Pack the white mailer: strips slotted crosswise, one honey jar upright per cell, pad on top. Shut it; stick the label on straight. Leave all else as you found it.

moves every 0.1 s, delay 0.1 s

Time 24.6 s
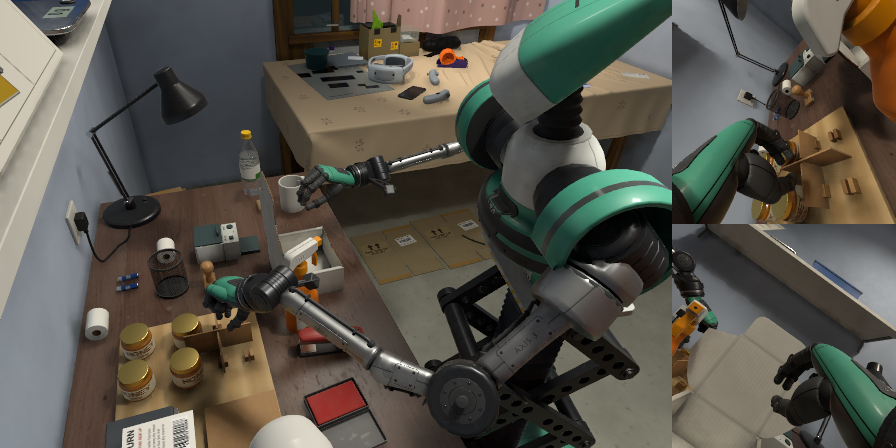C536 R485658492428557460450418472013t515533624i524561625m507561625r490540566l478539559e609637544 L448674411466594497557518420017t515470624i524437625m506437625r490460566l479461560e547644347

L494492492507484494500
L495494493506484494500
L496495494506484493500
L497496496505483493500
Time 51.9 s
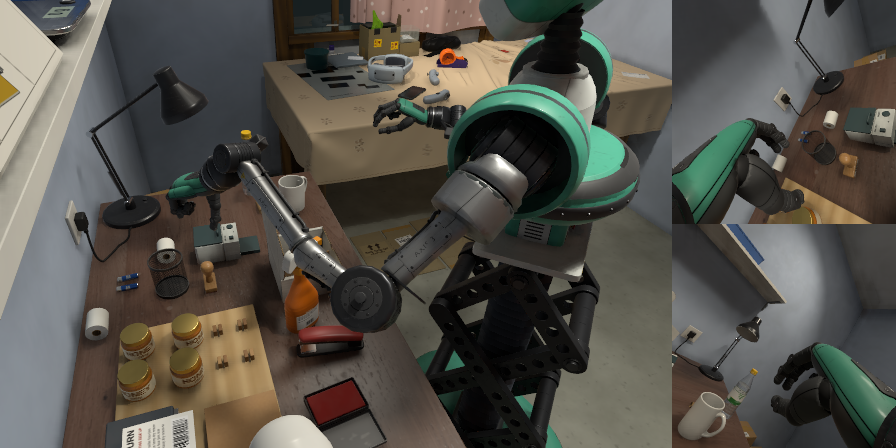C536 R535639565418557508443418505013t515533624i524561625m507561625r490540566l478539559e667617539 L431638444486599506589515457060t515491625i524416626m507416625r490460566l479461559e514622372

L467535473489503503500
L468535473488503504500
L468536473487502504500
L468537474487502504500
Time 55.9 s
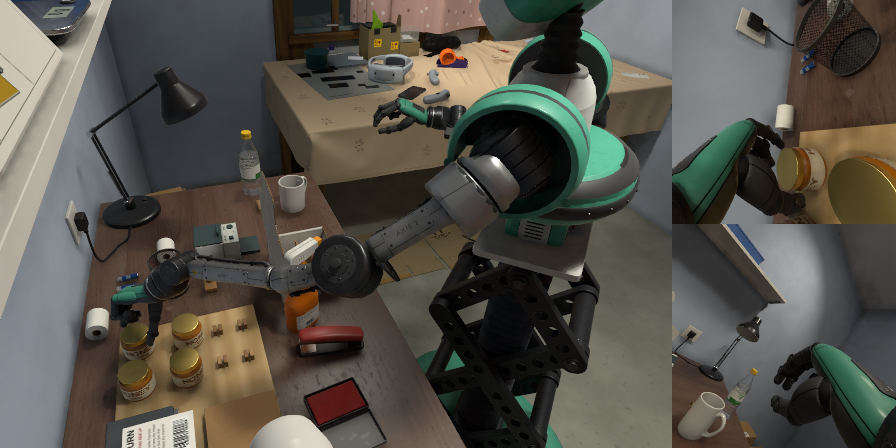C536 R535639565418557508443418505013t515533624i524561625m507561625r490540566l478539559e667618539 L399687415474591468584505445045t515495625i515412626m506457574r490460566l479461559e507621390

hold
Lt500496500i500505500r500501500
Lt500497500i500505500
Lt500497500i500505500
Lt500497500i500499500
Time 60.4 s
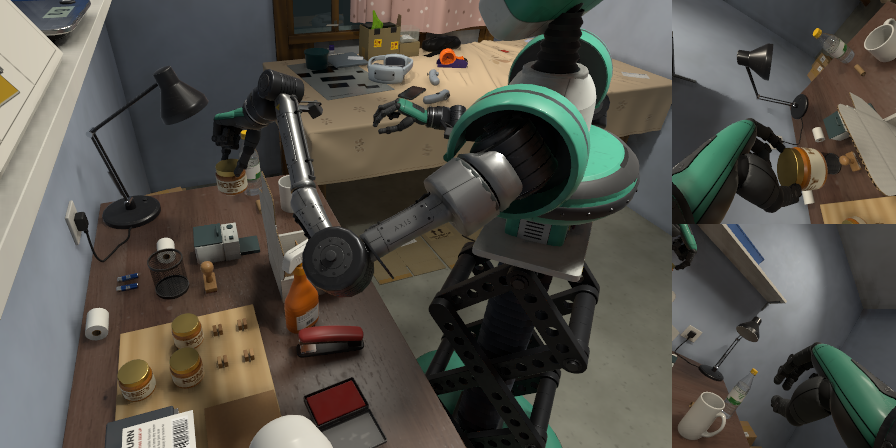C536 R535639565418557508443418505013t515533624i524561625m507561625r490540566l478539559e667618539 L452613465463591482554505416031t515483624i515420625m506455563r490457556l478458551e503613384

L545490528500502500500
L545499528
L540514526
L532530523500499500500
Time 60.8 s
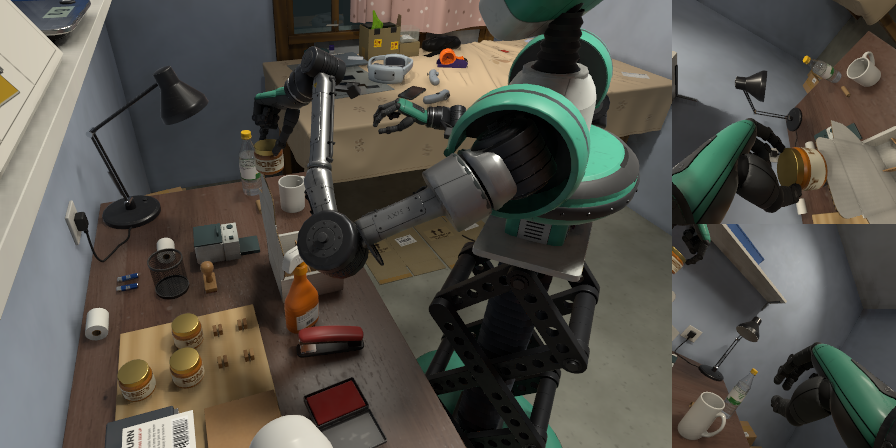C536 R535639565418557508443418505013t515533624i524561625m507561625r490540566l478539559e667618539 L471609476463591483552505415031t515483624i515420625m506455563r490457556l478458551e502613395

L522543518500495500500e509516507
L512549514500490499500
L503552510500486499500
L498553508500484500500
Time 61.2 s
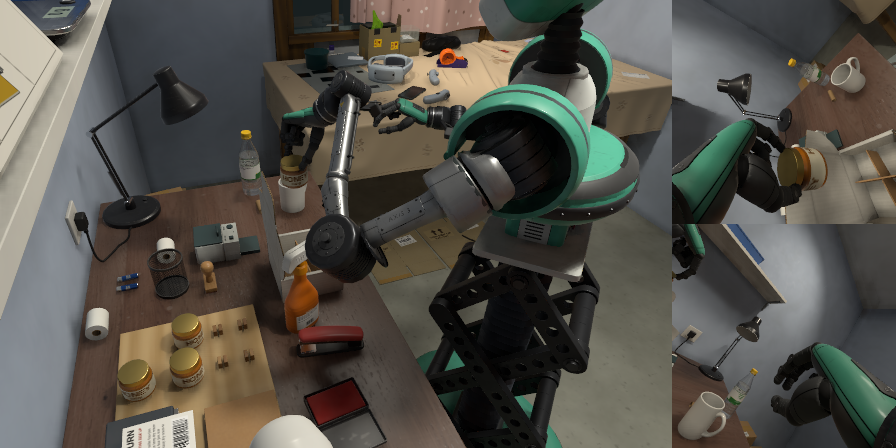C536 R535639565418557508443418505013t515533624i524561625m507561625r490540566l478539559e667618539 L481625484464591480558505419031t515483624i515420625m506455563r490457556l478458551e505620399

L496554507500483501500t500476495
L494553506500482500500
L492552504500484500500
L491549502500488501500
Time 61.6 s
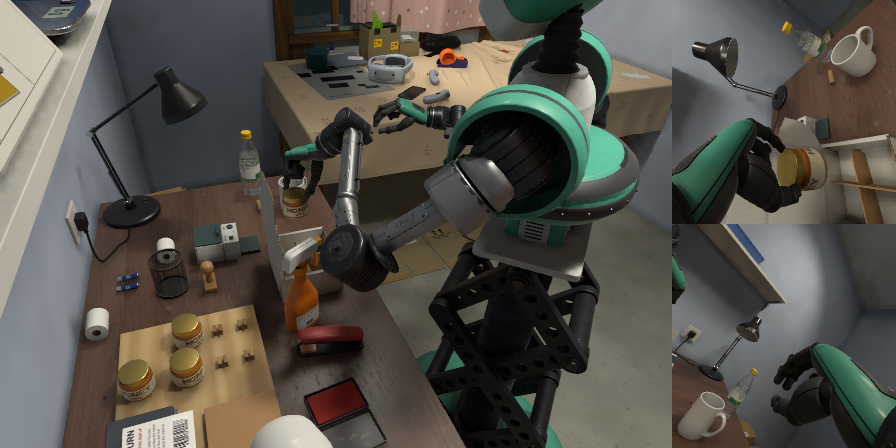C536 R535639565418557508443418505013t515533624i524561625m507561625r490540566l478539559e667618539 L479648487471591472577504436031t515483624i515420625m506455563r490457556l478458551e512628403

L491541500500492501500e508507502
L492530498
L494517498
L497507498
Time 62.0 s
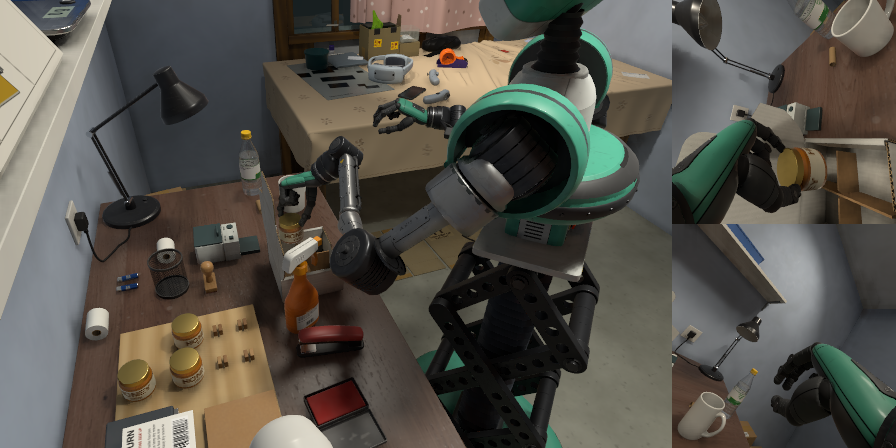C536 R535639565418557508443418505013t515533624i524561625m507561625r490540566l478539559e667617539 L476666488474591468584505446031t514483624i515420625m506455563r490457556l478458551e515632405

hold
hold
hold
L494504497500499500500
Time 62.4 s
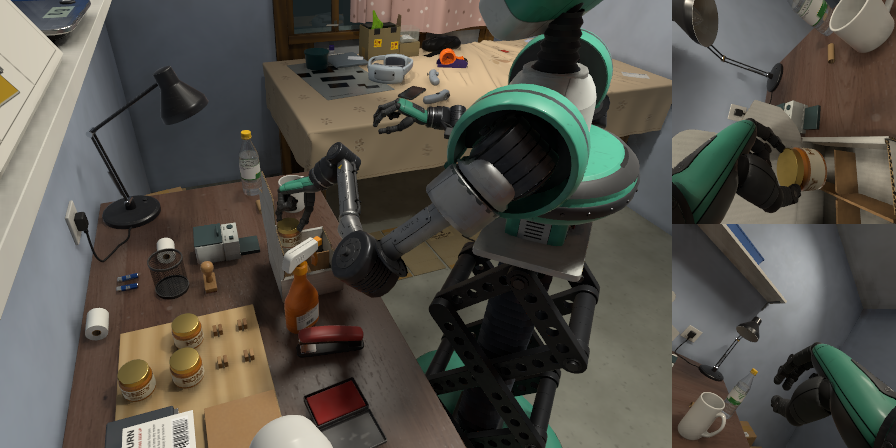C536 R535639565418557508443418505013t515533624i524561625m507561625r490540566l478539559e667617539 L475668487474591468584505446031t514483624i515420625m506455563r490457556l478458551e516632404

L489511495
L491523495
L496532498
L500535500
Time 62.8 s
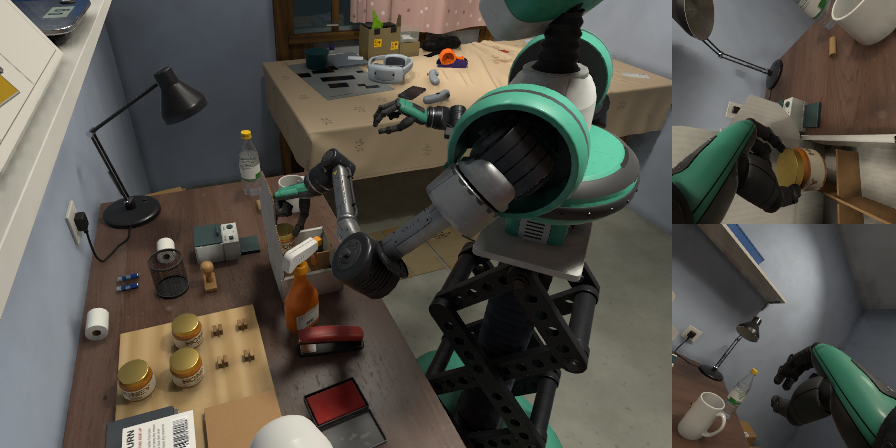C536 R535639565418557508443418505013t515533624i524561625m507561625r490540566l478539559e667617539 L472673486475591468585505447031t514483624i515420625m506455563r490457556l478458551e516633403

L501532500
L501524500
L501515500
L500506500
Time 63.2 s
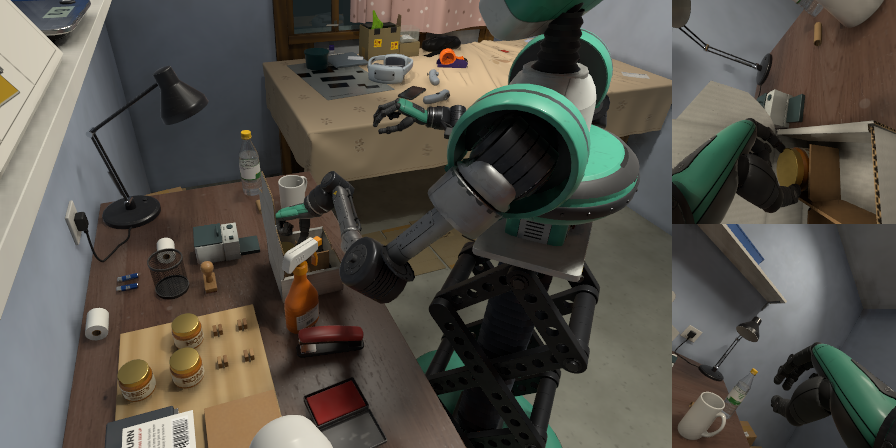C536 R535639565418557508443418505013t515533624i524561625m507561625r490540566l478539559e667617539 L472687485475591468585504447031t514483624i515420625m506455563r490457556l478458551e520635404

hold
hold
L500500500t501482497i502518498
Lt501494499i501506499
Lt500501500i500499500
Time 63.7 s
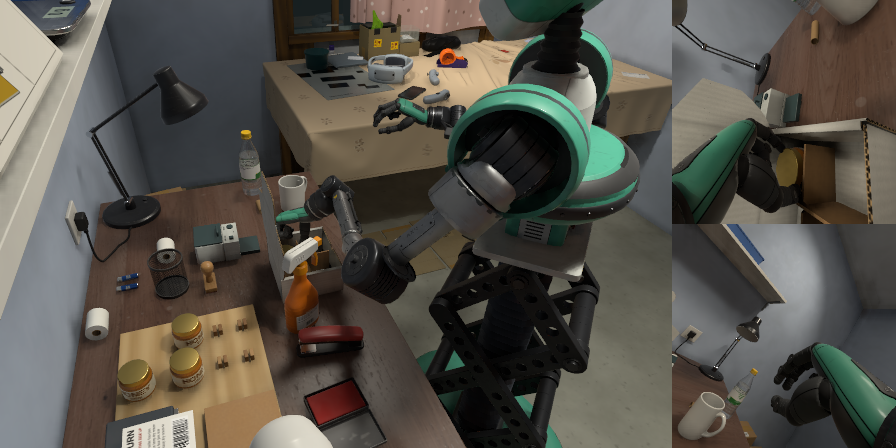C536 R535639565418557508443418505013t515533624i524561625m507561625r490540566l478539559e667617539 L472689486475591468585505447031t514483624i515420625m506455563r490457556l478458551e520636404

Lt500501500i500499500
Lt500502500i500499500
Li500498500
L501498500t500501500
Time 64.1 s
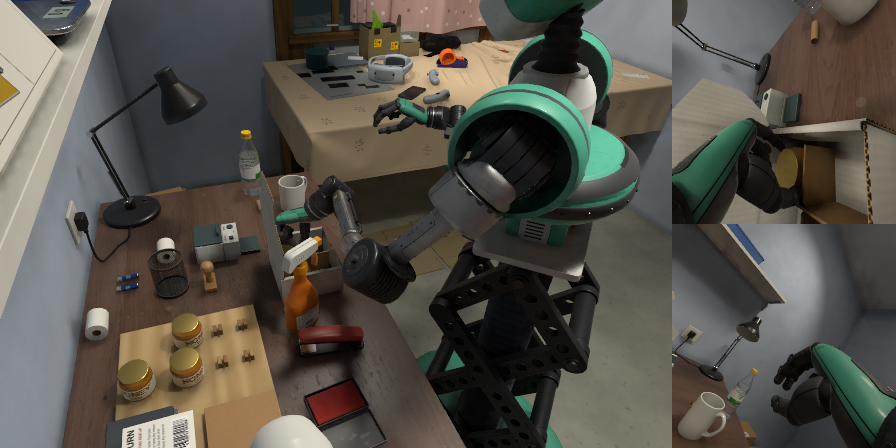C536 R535639565418557508443418505013t515533624i524561625m507561625r490540566l478539559e667617539 L472689486475591468585505447034t514486624i515418625m506455563r490457556l478458551e520636404

L500490500e495496498
L501479500t500502500i500501500m500501504r500501502l500501501
L504465501t501502500i500502500m500501506r500502506l500502505
L509455502t501501500m500500507r500501505l500501504
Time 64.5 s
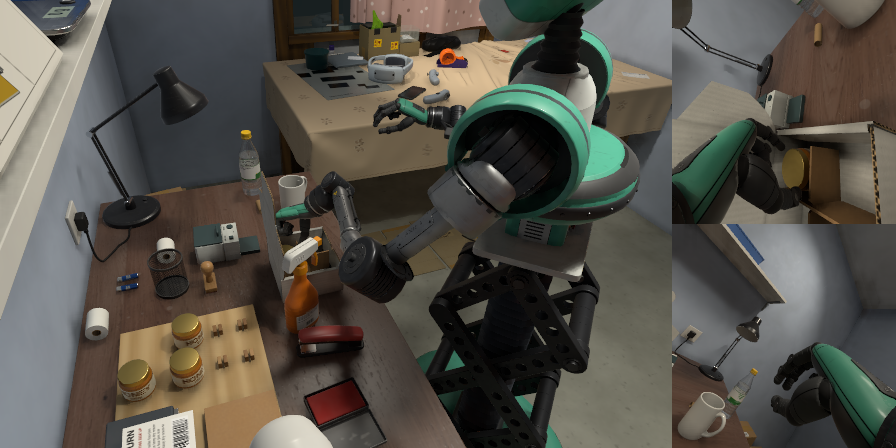C536 R535639565418557508443418505013t515533624i524561625m507561625r490540566l478539559e667617539 L472685486474591468585505447036t514487624i515416625m506456564r490457556l478459551e518635403

L512449500502502499500m500500506r500501503l500500504
L513446498503504498500m500500505r500500502l501501504e490490492
L512445494504505497500r500500502e489489489
L511444492505506496500m500500502r500500502l501501503e489489488
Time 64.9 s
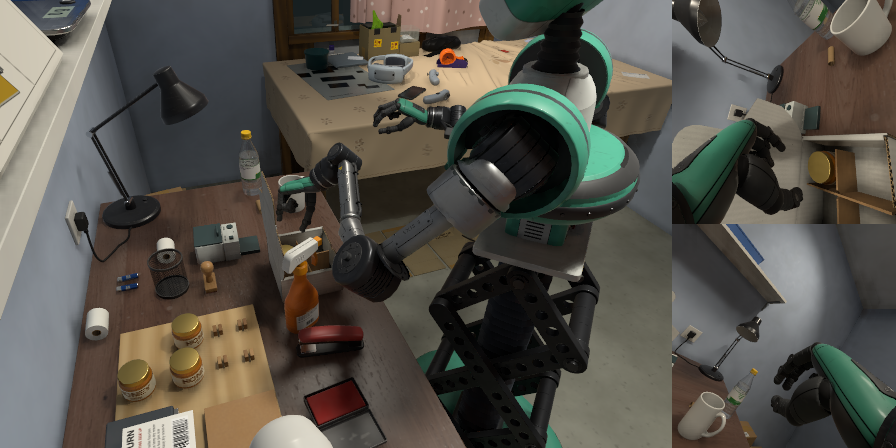C536 R535639565418557508443418505013t515533624i524561625m507561625r490540566l478539559e667617539 L477664486475592471583506444036t515488624i515418625m506457572r490459561l478460556e515632401

L509445490506507495500r500500502e490489488
L506444489507507496500r500500502e490488488
L500445485506507496500r500500502
L493448481506507495500
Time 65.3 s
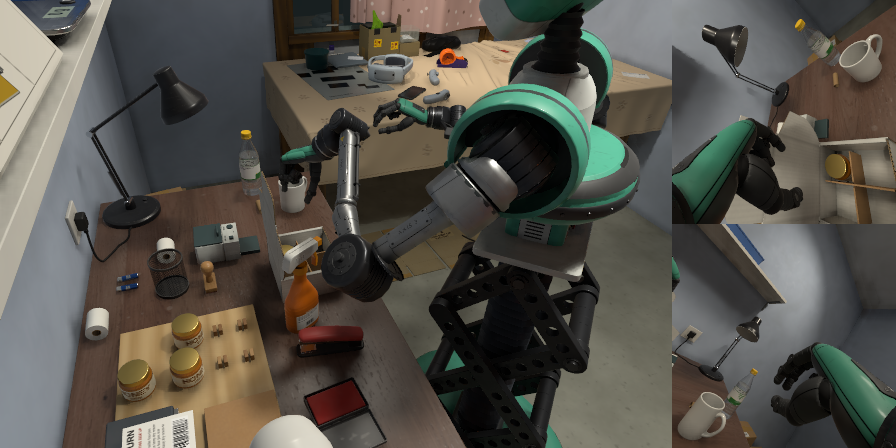C536 R535639565418557508443418505013t515533624i524561625m507561625r490540566l478539559e667617539 L480641482477596482578507437036t515488624i515418625m506457574r490459564l479461559e511627396

L481455477505506495500r500501501
L470464473503505496500
L462479469502502497500
L458493466501500497500
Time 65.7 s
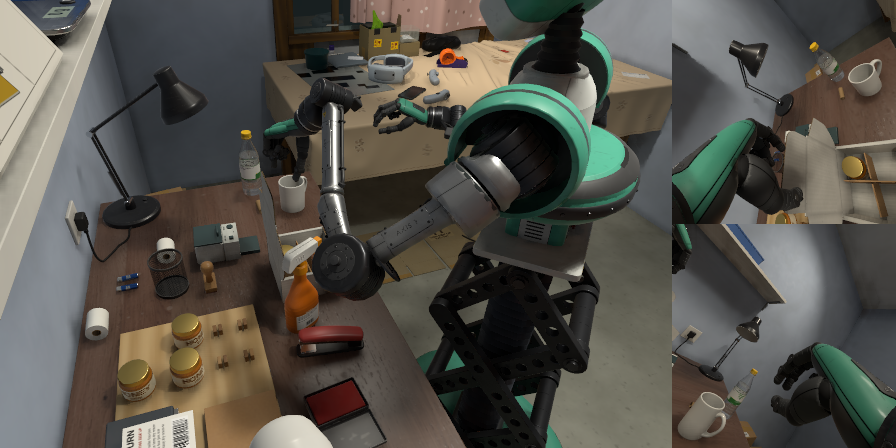C536 R535639565418557508443418505013t515533624i524561625m507561625r490540566l478539559e667617539 L474622473482598491572507431036t515488624i515418625m506457574r490460566l479461559e507621389

L458505464500499498500
L460512463
L462518463499498500500
L464521463499497500500
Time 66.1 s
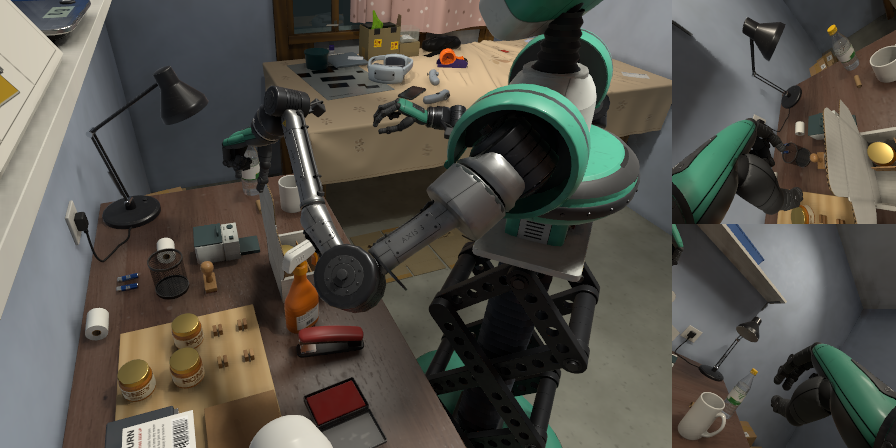C536 R535639565418557508443418505013t515533624i524561625m507561625r490540566l478539559e667617539 L456623458485599491572505431036t515488624i515418625m506457574r490460566l479461559e509618378

L465524464498496500500
L466526464498496501500
L467526465498496501500
L468526464498496501500
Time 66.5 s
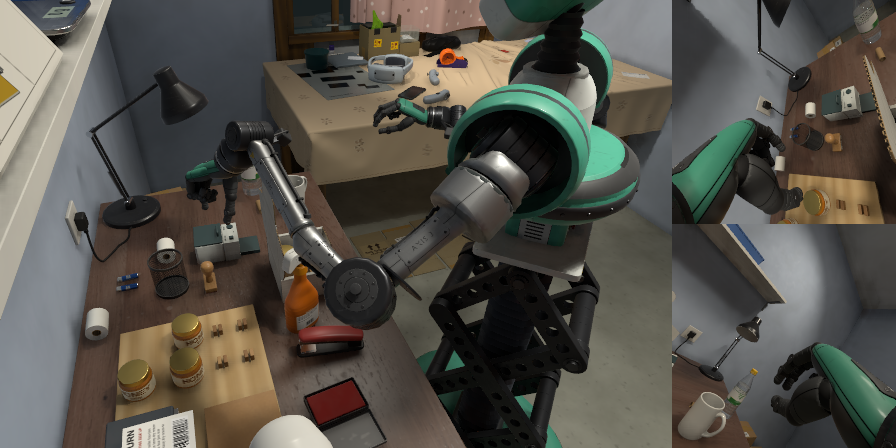C536 R535639565418557508443418505013t515533624i524561625m507561625r490540566l478539559e667617539 L441633443486598488576503435036t515488624i515418625m506457574r490460566l479461559e512617369

L468527464497496502500
L469528463496495502500
L470528463496494503500
L472529463495494504500
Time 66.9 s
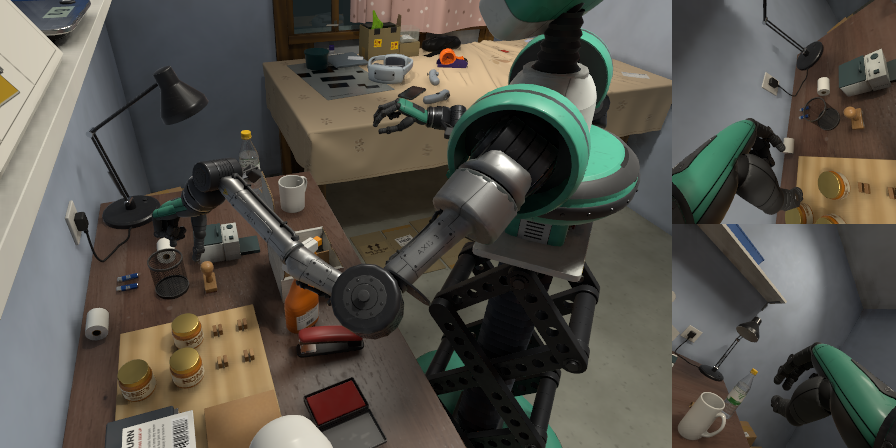C536 R535639565418557508443418505013t515533624i524561625m507561625r490540566l478539559e667617539 L427645427486598483580502440036t515488624i515418625m506457574r490460566l479461559e514617366

L474529463493493505500
L476530462492492506500
L479532462491491507500
L482534463490490508500
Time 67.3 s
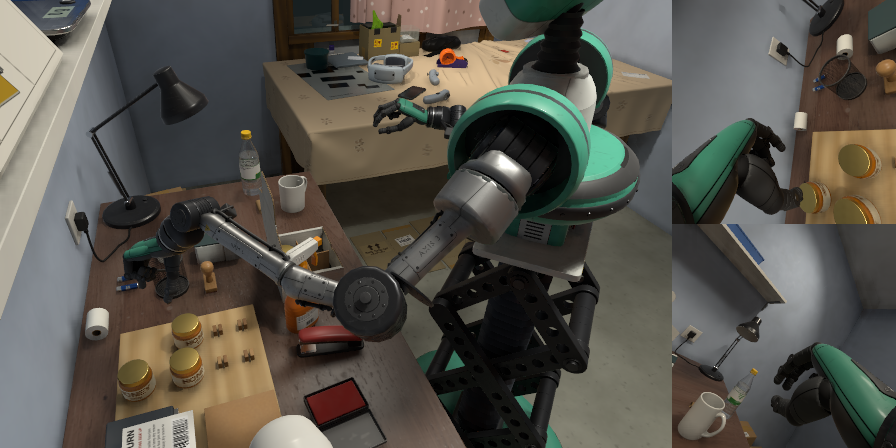C536 R535639565418557508443418505013t515533624i524561625m507561625r490540566l478539559e667617539 L415657411482595473585502448036t515488624i515418625m506457574r490460566l479461559e515617365

L484536467491491507500
L487537473492493506500
L492532484495496504500
L497524494
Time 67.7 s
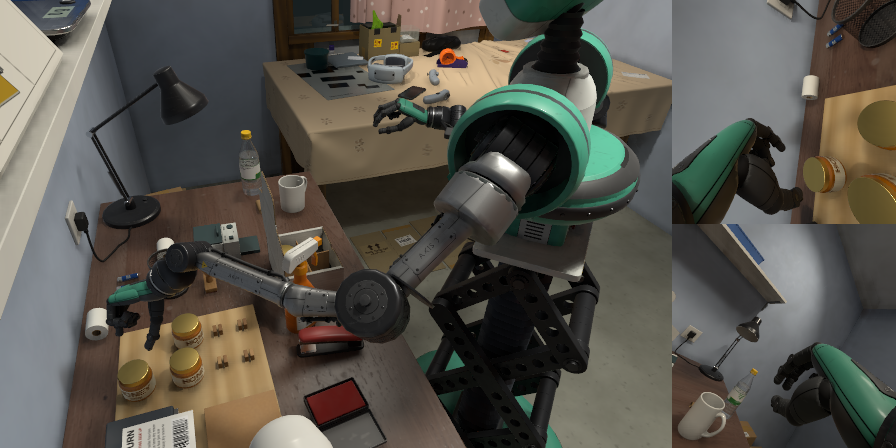C536 R535639565418557508443418505013t515533624i524561625m507561625r490540566l478539559e667617539 L408672396478589459591504459036t515488624i515418625m506457574r490460566l479461559e516621368

L499513499
hold
L500500501
hold
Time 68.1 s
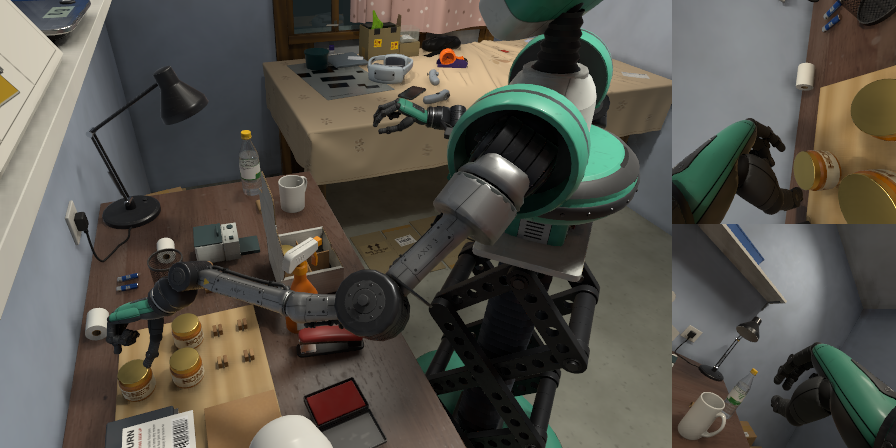C536 R535639565418557508443418505013t515533624i524561625m507561625r490540566l478539559e667617539 L407678394477587457591505460036t515488624i515418625m506457574r490460566l479461559e516623370

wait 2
L500504497t500506500i500494500
L499510494t500507500
L499514495i500495500
L499516498
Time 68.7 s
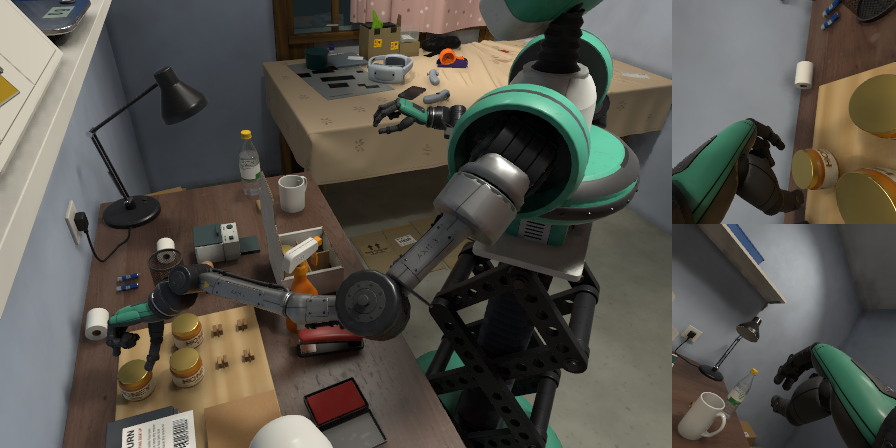C536 R535639565418557508443418505013t515533624i524561625m507561625r490540566l478539559e667617539 L407680392477587457591505460042t515492624i515414625m506457574r490460566l479461559e516623370

L499515499
L500512499
hold
L501502500
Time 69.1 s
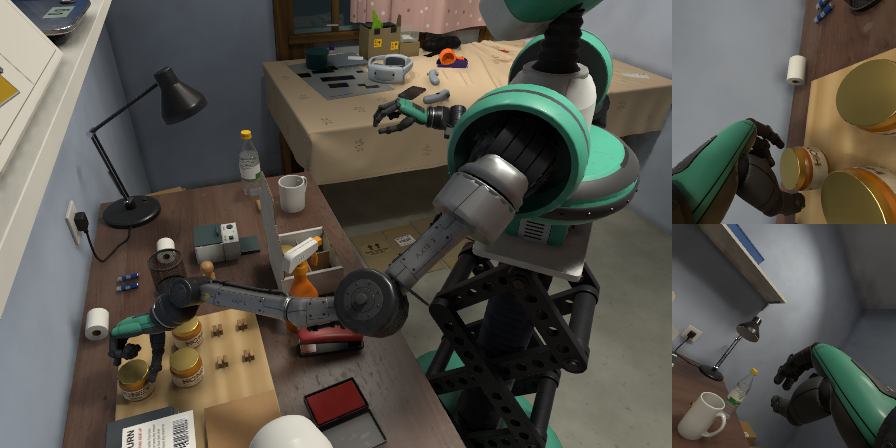C536 R535639565418557508443418505013t515533624i524561625m507561625r490540566l478539559e667617539 L406687392477587457591505460046t515495624i515412625m506457574r490460566l479461559e516625373

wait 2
Lt500497500i500502500
Lt500494500i500505500
hold
Lt500496500i500505500
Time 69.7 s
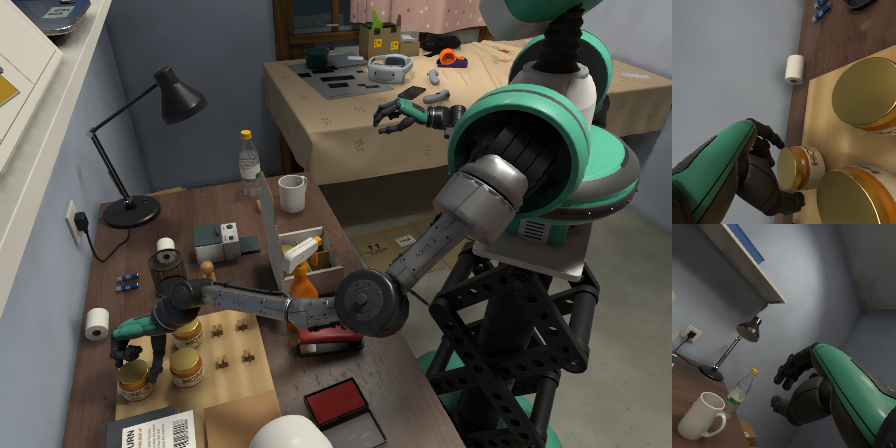C536 R535639565418557508443418505013t515533624i524561625m507561625r490540566l478539559e667617539 L406687392477587457591505460042t515492624i515414625m506457574r490460566l479461559e516625373

Lt500496500i500505500
Li500501500
Lt500497500i500499500
Lt500497500i500499500
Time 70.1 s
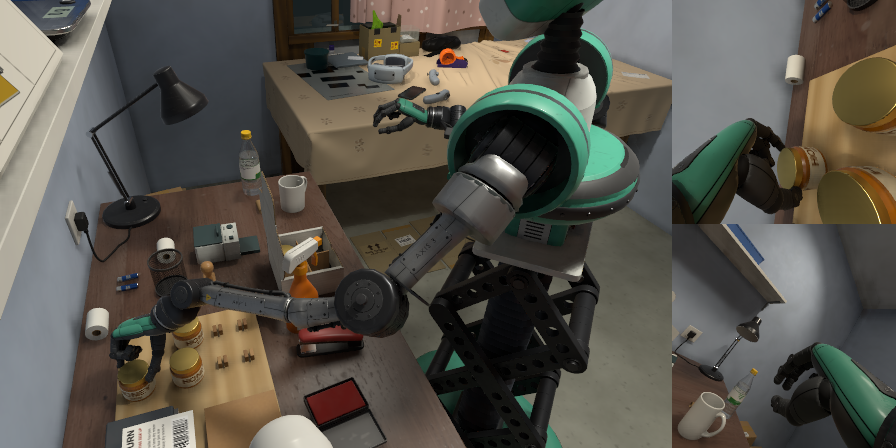C536 R535639565418557508443418505013t515533624i524561625m507561625r490540566l478539559e667617539 L406687392477587457591505460035t515487624i515418625m506457574r490460566l479461559e516625373

Lt500496500
hold
Lt501496500i501505500
Lt501488499i501514499m500500498r500499498l500499498
Lt502480496i502522497m500500497r500500497l501500497
Lt502478495i502523496m500500497r500500497l501500497
L500498500t502476495i502524496m500500497r500500497l501500498
L500490500m500500497r500500497l500500498
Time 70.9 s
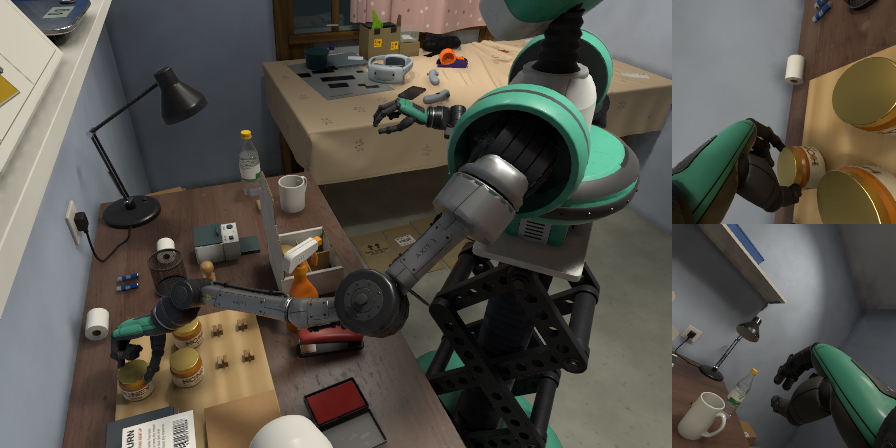C536 R535639565418557508443418505013t515533624i524561625m507561625r490540566l478539559e667617539 L406687392477587457591505460031t515483624i515419625m506456571r490460563l479461557e516625373

L499480500m500500497r500500497l500500498
L500465500m500500497r500500497l500500498
L502454503e498485483
L507451513t501476495m500500497r500499497l500499498
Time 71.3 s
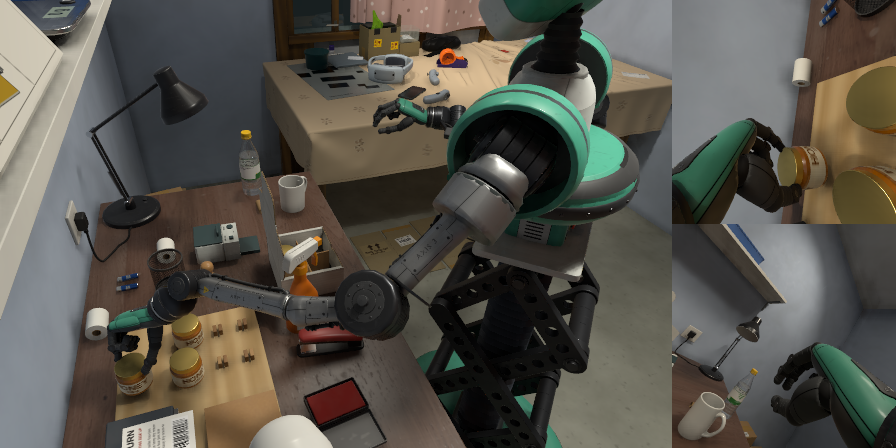C536 R534639565418557508443418505013t515533624i524561625m507561625r490540566l478539559e667617539 L406680392477587457591505460031t516484624i515420625m506456568r490460560l479461554e516623370

L512454524
L517460534
L519463538m500499498r500499499l500499499
L521467540
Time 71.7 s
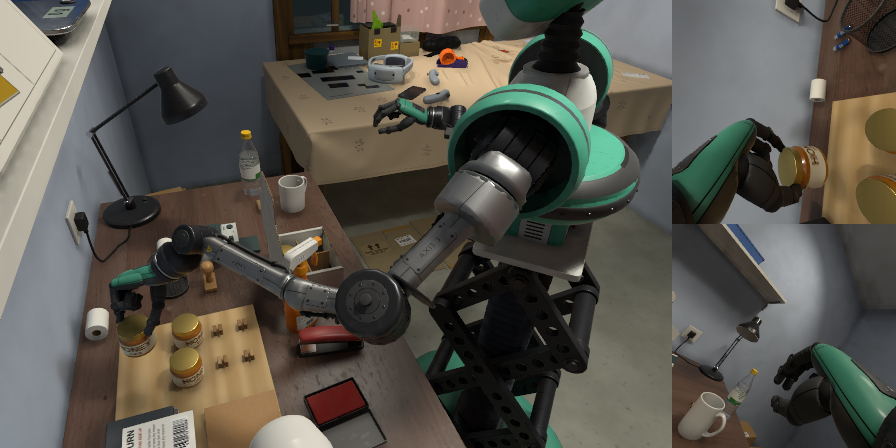C536 R535639565418557508443418505013t515533624i524561625m507561625r490540566l478539559e667617539 L411661401476587457591505459031t516483624i515420625m506456565r490459557l478460552e516619366

L522468541500501500500
L524469541500503500500t500476495r499499499l500499499
L525468540500504499500
L527468538500505499500
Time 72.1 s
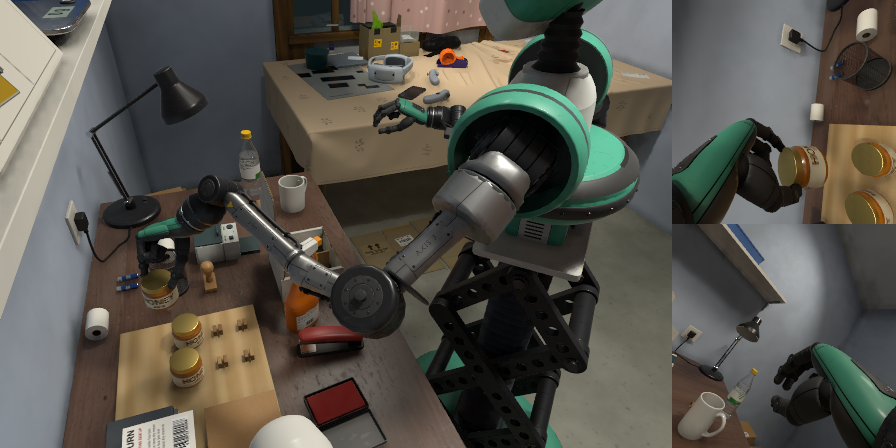C536 R534639565418557508443418505013t515533624i524561625m507561625r490540566l478539559e667617539 L420648418475587458590505458031t515483624i515420625m506455563r490458556l478459551e514619369

L528468537500507500500
L530468536500510500500
L531467534500511499500
L532467532500513499500
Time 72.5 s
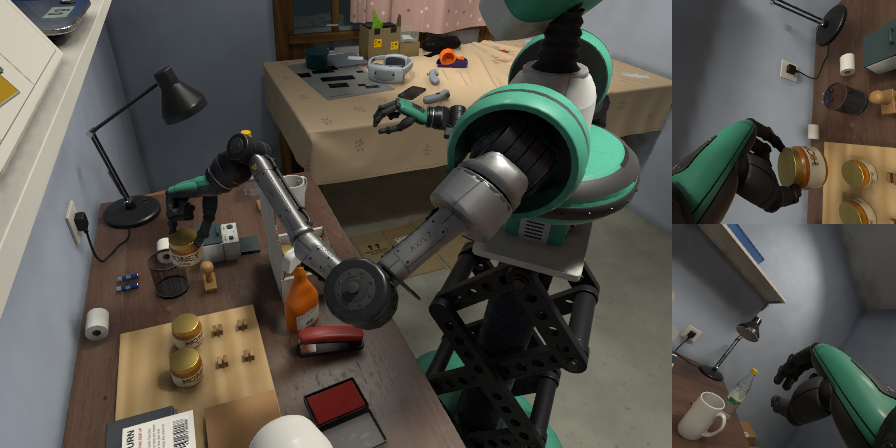C536 R534639565418557508443418505013t515533624i524561625m507561625r490540566l478539559e667617539 L432634433471587461585505448031t515483624i515420625m506455563r490458556l478458551e512619373

L533467531500514500500e492494506
L535467530500515500500
L536468530500516499500
L537470530501517499500
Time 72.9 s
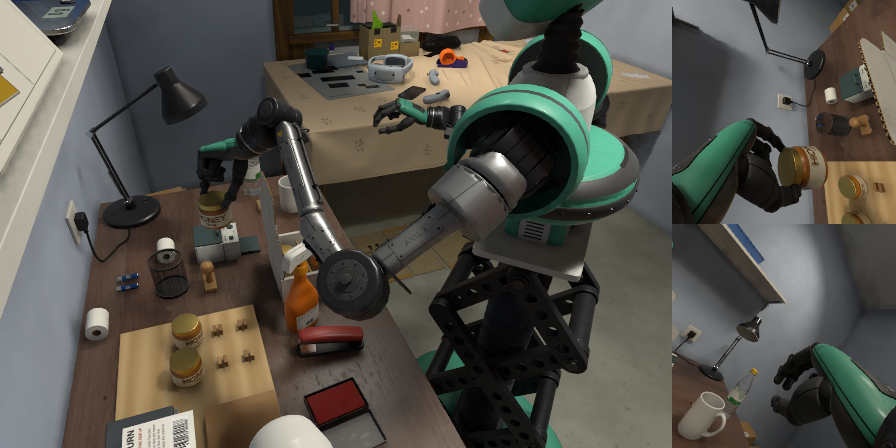C536 R535639565418557508443418505013t515533624i524561625m507561625r490540566l478539559e667618539 L446621446464587467574505432031t515483624i515420625m506455563r490458556l478458551e509617376

L538473531501516500500
L540478532500515500500
L542484532500514499500
L543494532500511499500
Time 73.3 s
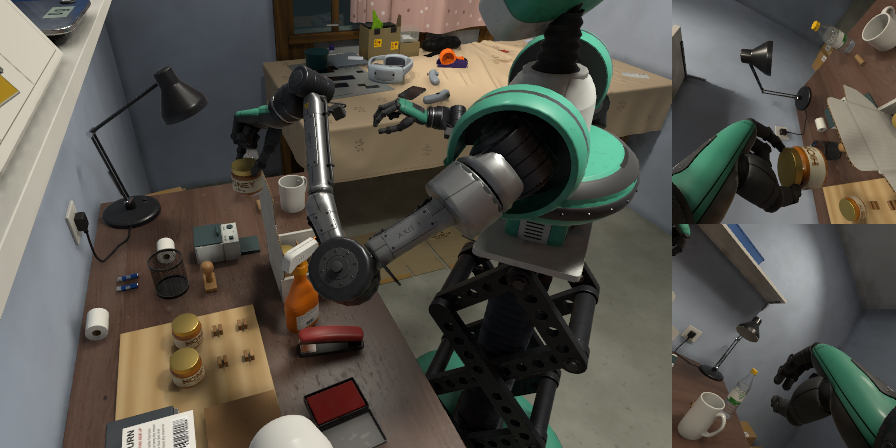C536 R535639565418557508443418505013t515533624i524561625m507561625r490540566l478539559e667618539 L461610459457587476556505417031t515483624i515420625m506455563r490458556l478458551e506616382

L542506531500507500500
L537522526500502500500
L530535520500496500500
L520545512500490499500
